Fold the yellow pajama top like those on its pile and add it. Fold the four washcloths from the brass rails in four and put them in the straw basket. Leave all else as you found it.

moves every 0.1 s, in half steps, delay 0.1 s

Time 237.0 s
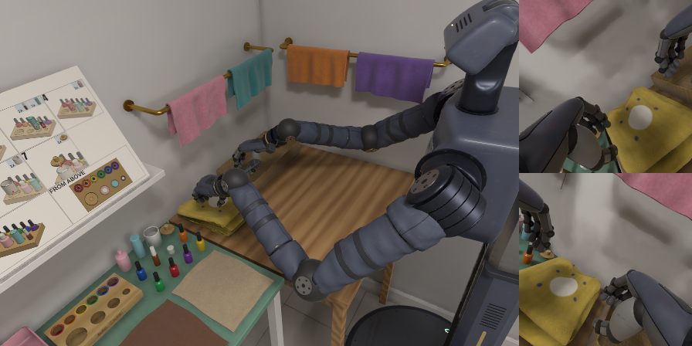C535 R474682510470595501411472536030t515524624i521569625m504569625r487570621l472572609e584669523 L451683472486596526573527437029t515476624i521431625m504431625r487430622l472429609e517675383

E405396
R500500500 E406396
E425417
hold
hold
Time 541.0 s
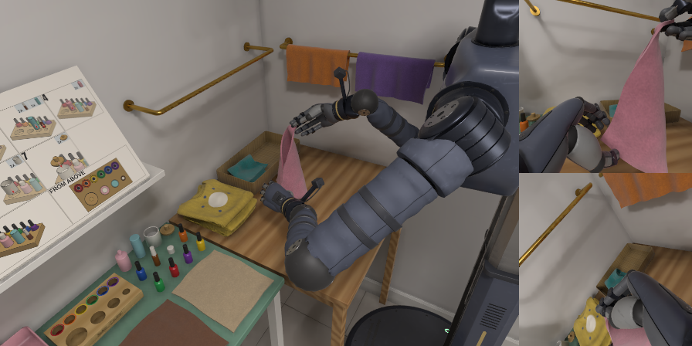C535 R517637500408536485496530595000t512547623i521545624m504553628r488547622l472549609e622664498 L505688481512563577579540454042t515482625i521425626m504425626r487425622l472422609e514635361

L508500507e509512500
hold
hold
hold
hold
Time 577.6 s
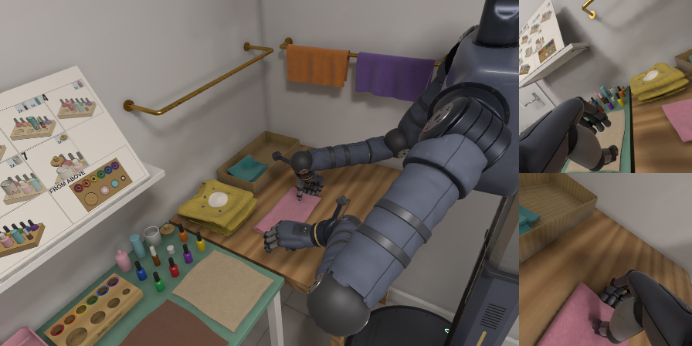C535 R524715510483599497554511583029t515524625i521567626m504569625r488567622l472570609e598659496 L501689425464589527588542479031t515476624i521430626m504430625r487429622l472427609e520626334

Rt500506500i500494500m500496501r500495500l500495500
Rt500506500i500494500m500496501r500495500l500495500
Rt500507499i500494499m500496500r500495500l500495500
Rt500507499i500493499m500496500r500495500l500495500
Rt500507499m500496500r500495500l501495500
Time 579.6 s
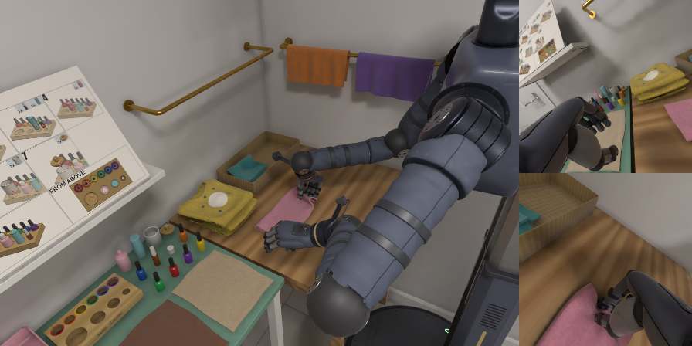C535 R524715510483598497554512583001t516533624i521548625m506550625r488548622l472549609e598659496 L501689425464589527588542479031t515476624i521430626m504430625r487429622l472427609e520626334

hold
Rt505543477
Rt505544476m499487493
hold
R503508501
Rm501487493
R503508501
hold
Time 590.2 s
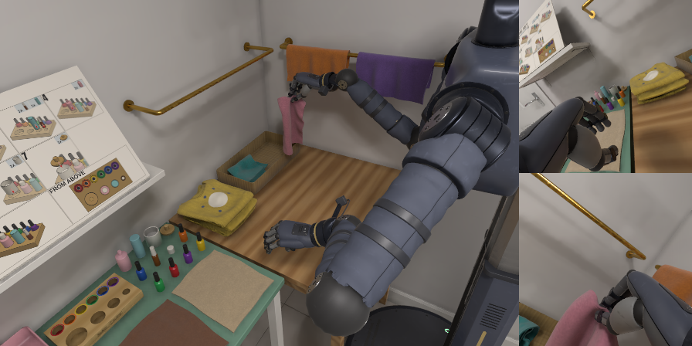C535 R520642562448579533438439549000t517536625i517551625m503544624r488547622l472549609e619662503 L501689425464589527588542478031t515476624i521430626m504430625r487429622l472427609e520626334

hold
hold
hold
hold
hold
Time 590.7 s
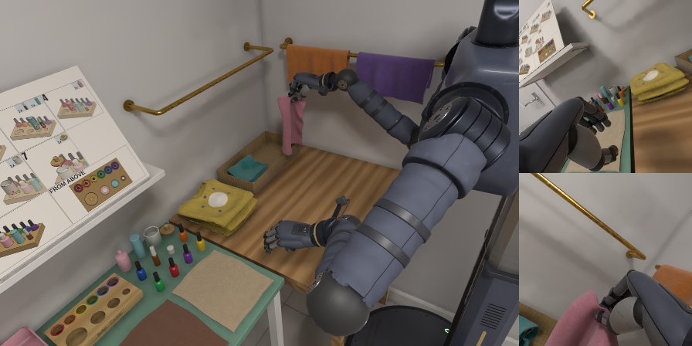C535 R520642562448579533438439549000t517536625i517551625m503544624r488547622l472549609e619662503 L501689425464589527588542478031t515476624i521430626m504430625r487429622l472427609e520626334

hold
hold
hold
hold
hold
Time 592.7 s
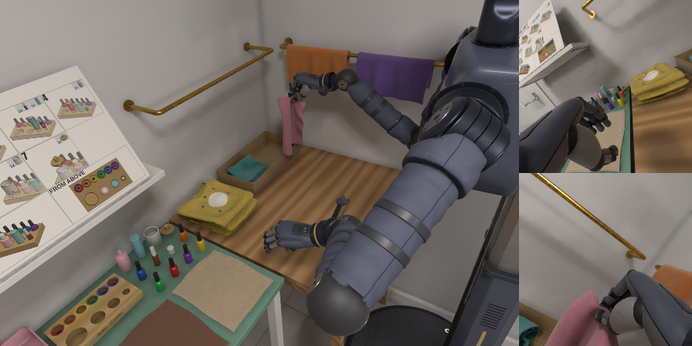C535 R520642562448579533438439549000t517536625i517551625m503544624r488547622l472549609e619662503 L500689425464589527588542478031t515476624i521430626m504430625r487429622l472427609e520626334

Re486524513 L500528500e499528498
Re485526516 L500532500e499534498
Re484528517 L500534500e500536500
Re484528517 L500536500e500536500
Re483526515 L500534500e500534500
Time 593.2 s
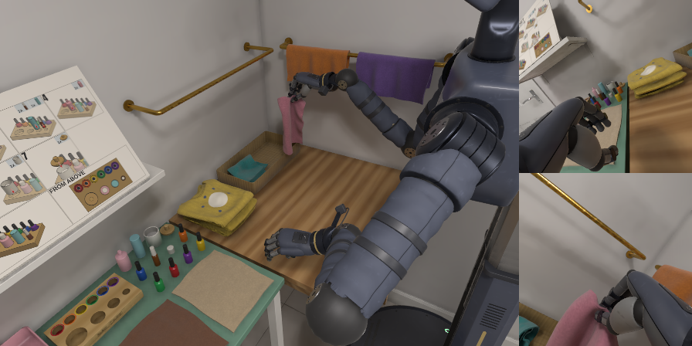C535 R519642562448579533438439549000t517536625i517551625m503544624r488547622l472549609e616668507 L500697425464589527588542478031t515476624i521430626m504430625r487429622l472427609e520634334

R500500500e486522513 L502530499e500530500
Re489518510 L502522499e500522500
L500514500e500514500
hold
hold
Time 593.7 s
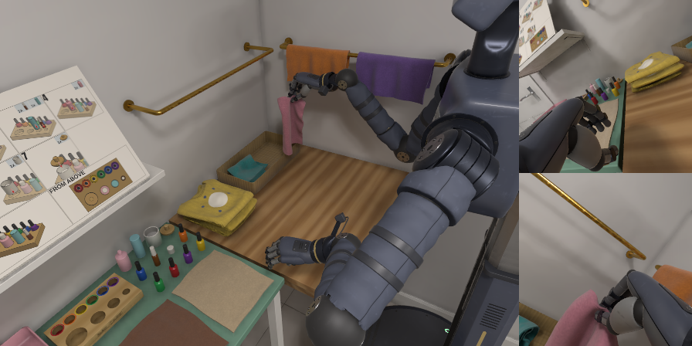C535 R519642562448579533438439549000t517536625i517551625m503544624r488547622l472549609e612673510 L501704425464589527588542479031t515476624i521430626m504430625r487429622l472427609e520641334

hold
hold
hold
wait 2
R496500502499500498500
R494500505496500495500
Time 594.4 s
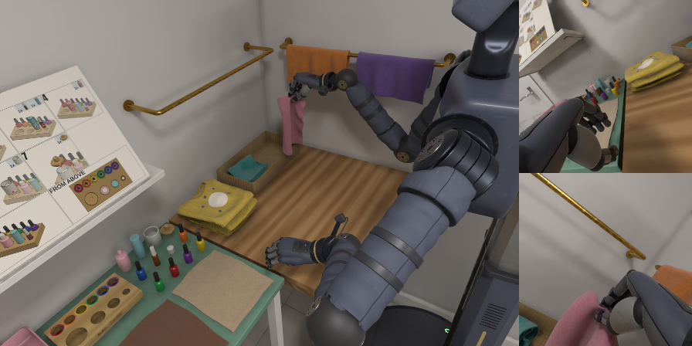C535 R519641562448579533438439549000t517536625i517551625m503544624r488547622l472549609e613673510 L500704425464589527588542478031t515476624i521430626m504430625r487429622l472427609e520641334

R488500508492500493500
R485502510490502489500
R482500513489502487500
R480498514489502485500
R478500515489502485500
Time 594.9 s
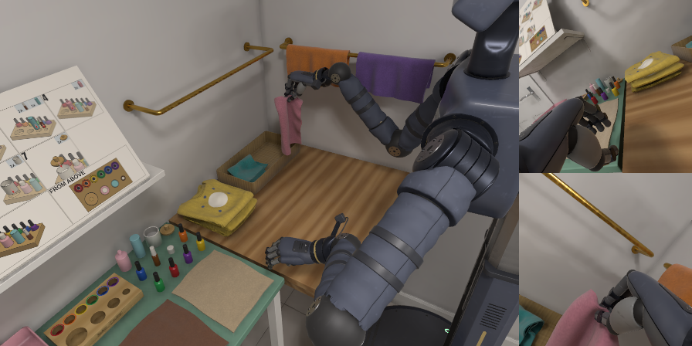C535 R516642564455585526433448554000t517536625i517551625m503544624r488547622l472549609e606670513 L501704425464589527588542479031t515476624i521430626m504430625r487429622l472427609e520641334

R478500515489502485500
R478500515489502485500
R478500515487502486500
R478500515487502486500
R480500514489502485500
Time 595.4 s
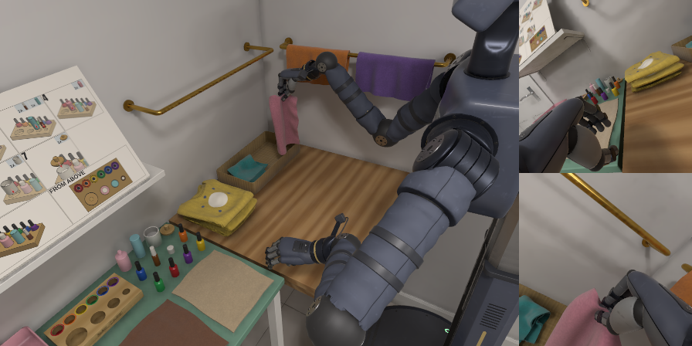C535 R510643568468593517429464560000t517536625i517551625m503544624r488547622l472549609e596662519 L501704425464589527588542479031t515476624i521430626m504430625r487429622l472427609e520641334

R480500514489502485500
R484500512489502487500
R486500509493502490500t501524490i502484493
R492500506495502494500t500522491i502485494
hold
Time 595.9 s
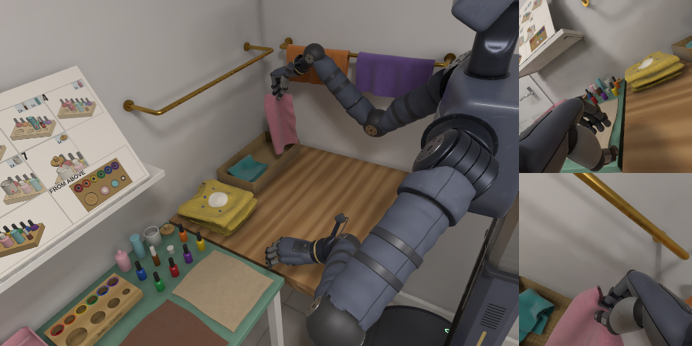C535 R506643571479597509426478564000t519536625i520551626m503545624r488547622l472549609e588654523 L500704425464589527588542478031t515476624i521430626m504430625r487429622l472427609e520641334

R498498501
Ri497486494
hold
hold
hold
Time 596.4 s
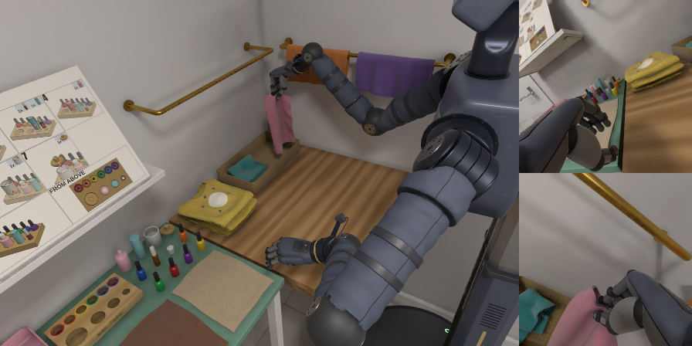C535 R506643571480598508426479564000t520536625i525550626m503544624r488547622l472549609e587653523 L501704425464589527588542478031t515476624i521430626m504430625r487429622l472427609e520641334

hold
hold
hold
hold
hold
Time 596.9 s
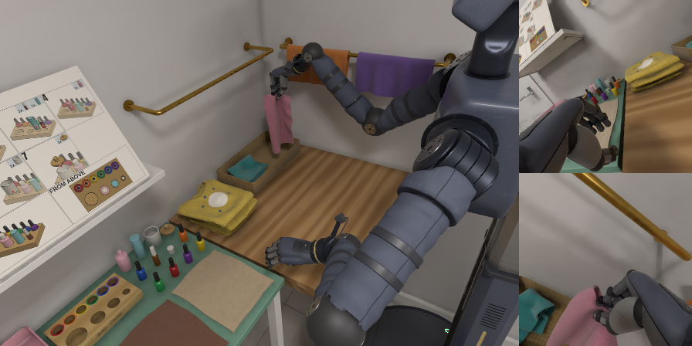C535 R506643571479598508426479564000t521536625i525550626m503544624r488547622l472549609e587653523 L501704425464589527588542478031t515476624i521430626m504430625r487429622l472427609e520641334

hold
hold
hold
hold
hold
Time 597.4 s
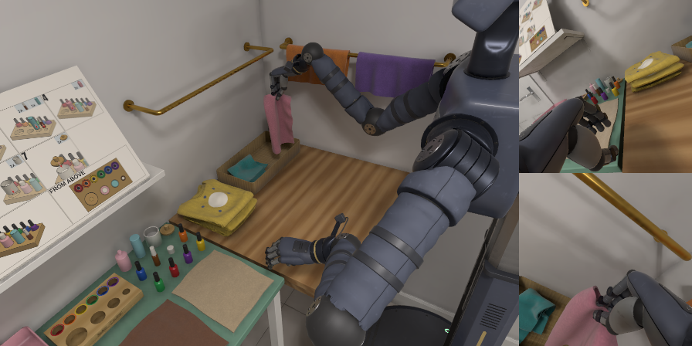C535 R506643571479598508426479564000t521536625i525550626m503544624r488547622l472549609e587653523 L500704425464589527588542478031t515476624i521430626m504430625r487429622l472427609e520641334

hold
hold
hold
hold
hold
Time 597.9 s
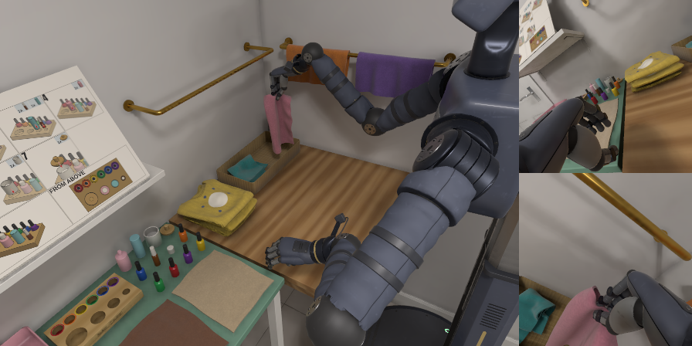C535 R506643571479598508426479564000t521536625i525550626m503544624r488547622l472549609e587653523 L501704425464589527588542478031t515476624i521430626m504430625r487429622l472427609e520641334

hold
hold
hold
hold
hold
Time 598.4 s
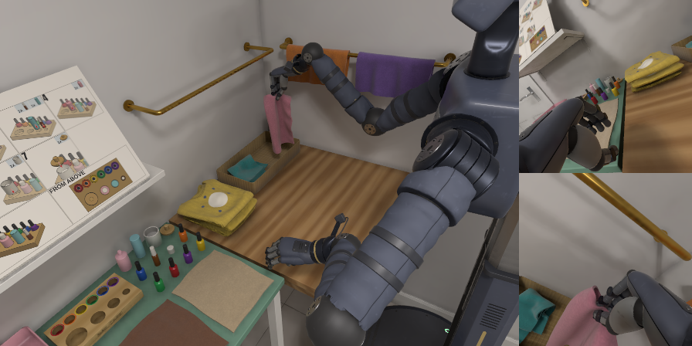C535 R506643571479598508426479564000t521536625i525550626m503544624r488547622l472549609e587653523 L501704425464589527588542478031t515476624i521430626m504430625r487429622l472427609e520641334

hold
hold
hold
hold
hold
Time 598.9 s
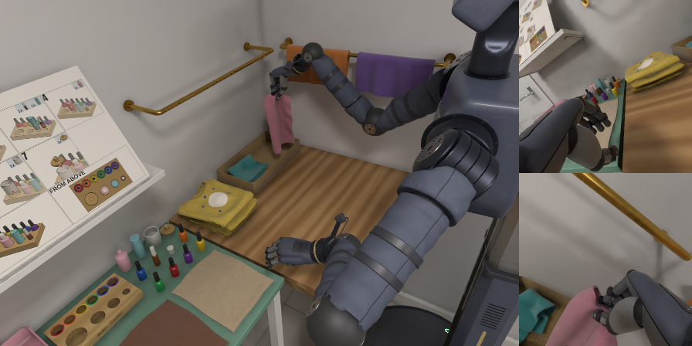C535 R506643571479598508426479564000t521536625i525550626m503544624r488547622l472549609e587653523 L501704425464589527588542478031t515476624i521430626m504430625r487429622l472427609e520641334

hold
R495500504
R491500509
R484500512
R479502517
R477502517
R477502517
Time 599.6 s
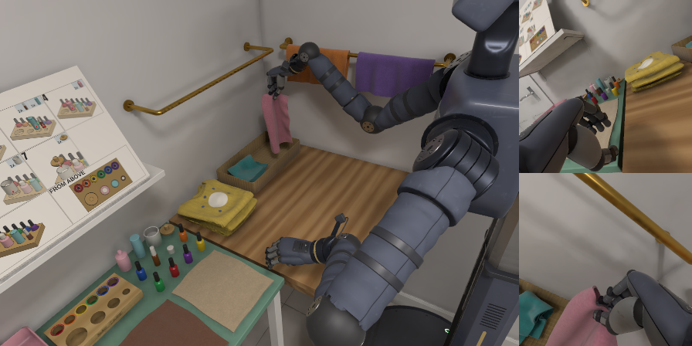C535 R503643573480598508426479564000t521536625i525550626m503544624r488547622l472549609e585651524 L501704425464589527588542478031t515476624i521430626m504430625r487429622l472427609e520641334

R483504515
R490504511
R496508506
R500512504
R502520504
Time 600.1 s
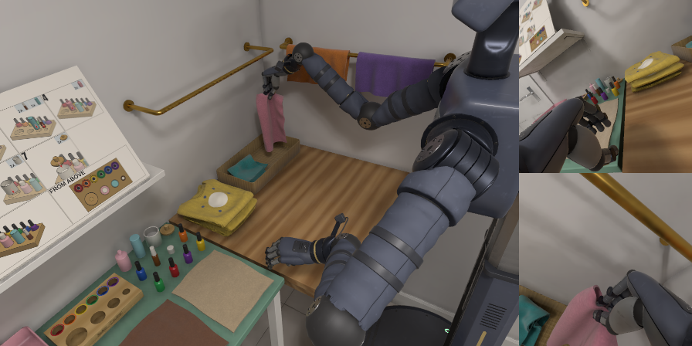C535 R499644577479598508426479564000t521536625i525550626m503544624r488547622l472549609e583648525 L500704425464589527588542478031t515476624i521430626m504430625r487429622l472427609e520641334

R502526504
R501530502
R503530501
R502528499
R504522498
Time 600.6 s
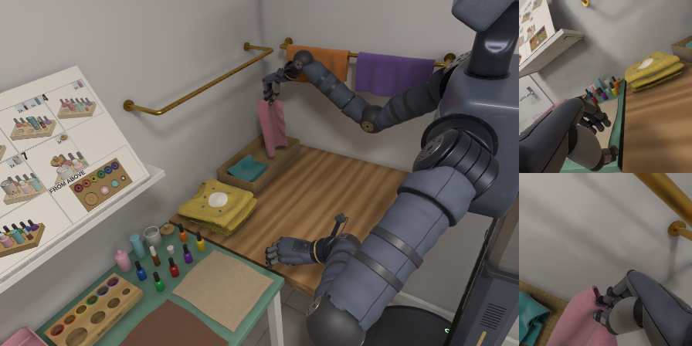C535 R499651578480598508426479564000t521536625i525550626m503544624r488547622l472549609e585651524 L500704425464589527588542478031t515476624i521430626m504430625r487429622l472427609e520641334

R510516493499498498500
R516510488
R524508484499498498500
R527510483496498497500
R524510484
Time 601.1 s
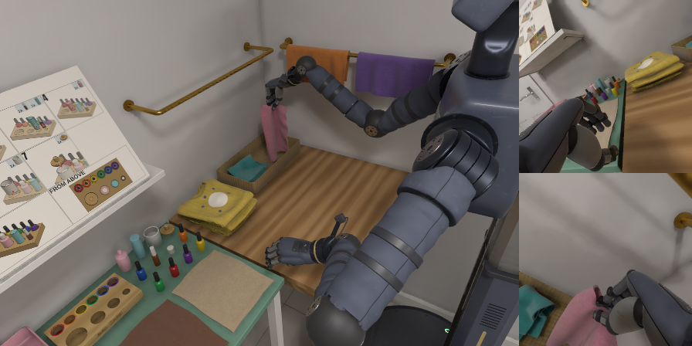C535 R502656575480598507425480564000t521536625i525550626m503544624r488547622l472549609e589655522 L500704425464589527588542478031t515476624i521430626m504430625r487429622l472427609e520641334

R519512489
R510514493499500498500
R503516496
R499516498
R500512500
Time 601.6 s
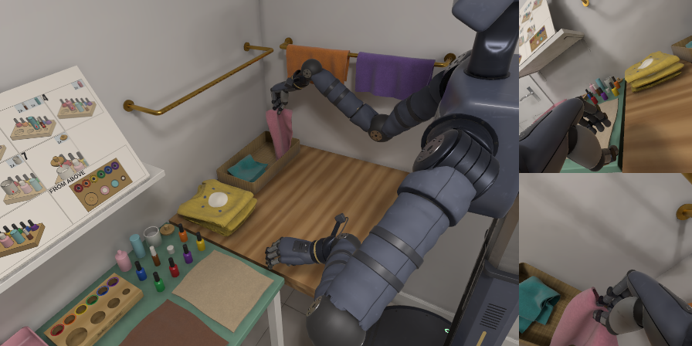C535 R506659573482598506425482564000t521536625i525550626m503544624r488547622l472549609e592658521 L501704425464589527588542478031t515476624i521430626m504430625r487429622l472427609e520641334

R500506500
hold
hold
R500500500
hold
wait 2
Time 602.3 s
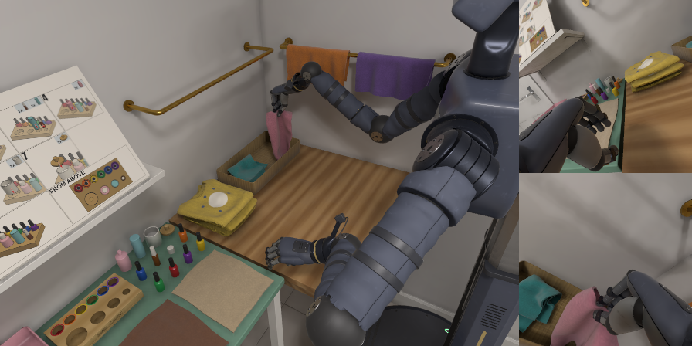C535 R506661573482598506425482564000t521536625i525550626m503544624r488547622l472549609e593659521 L501704425464589527588542478031t515476624i521430626m504430625r487429622l472427609e520641334

hold
R496502502
R494504505
R490506507
R489510510
R485512511501500502500
R484514512
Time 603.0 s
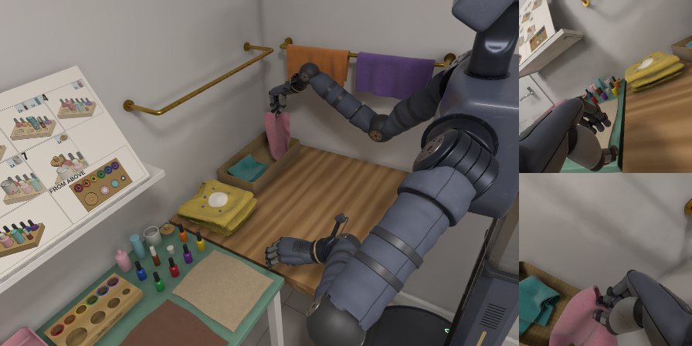C535 R504662574482598506425482564000t521536625i525550626m503544624r488547622l472549609e592658521 L501704425464589527588542478031t515476624i521430626m504430625r487429622l472427609e520641334

R483514510503500501500
R485514510
R485516511501500502500
R486516513
R485516511501500502500
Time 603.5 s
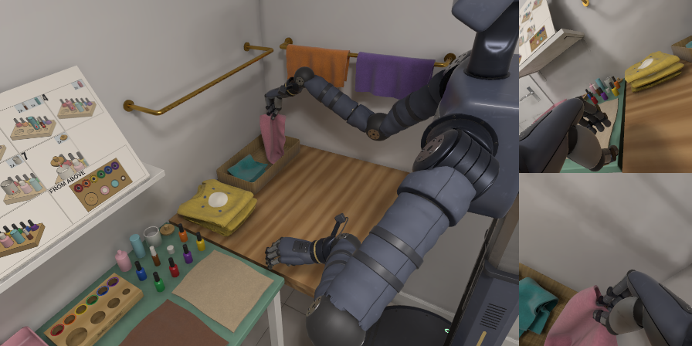C535 R500666577481598507425481563000t521536625i525550626m503544624r488547622l472549609e590657521 L500704425464589527588542479031t515476624i521430626m504430625r487429622l472427609e520641334

R485516511
R485518511
R487518511501500502500
R487518511
R487518511503500501500
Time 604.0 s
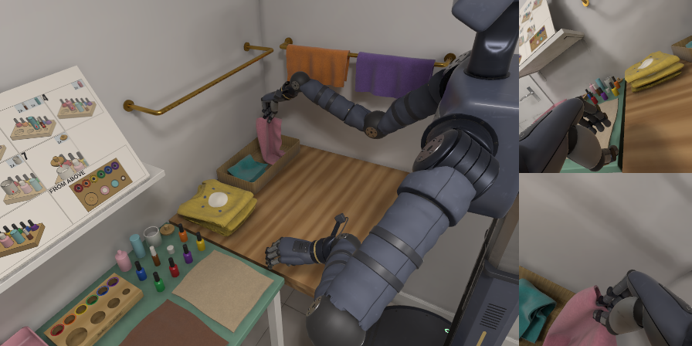C535 R496671580480598507425480563000t521536625i525550626m503544624r488547622l472549609e588655522 L500704425464589527588542478031t515476624i521430626m504430625r487429622l472427609e520641334

R486518509
R488520508501500502500
R487520511501498502500
R489520510
R489518510
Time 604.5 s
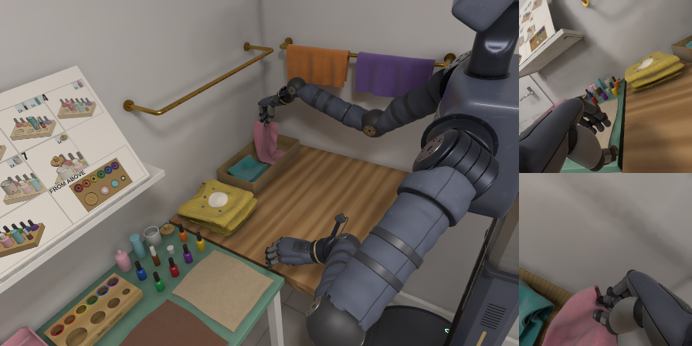C535 R493676583479597508425479563000t521536625i525550626m503544624r488547622l472549609e586653522 L500704425464589527588542479031t515476624i521430626m504430625r487429622l472427609e520641334

R488520508501500502500
R490518507
R492516506501498502500
R494512505
R495510504
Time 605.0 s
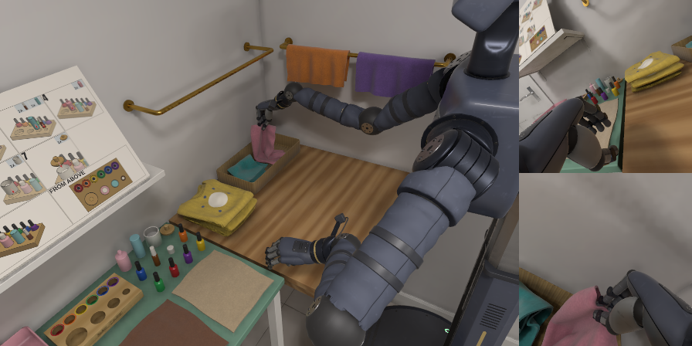C535 R489681585478597508424478562000t521536625i525550626m503544624r488547622l472549609e584651523 L500704425464589527588542478031t515476624i521430626m504430625r487429622l472427609e520641334

hold
hold
R500500500
hold
hold
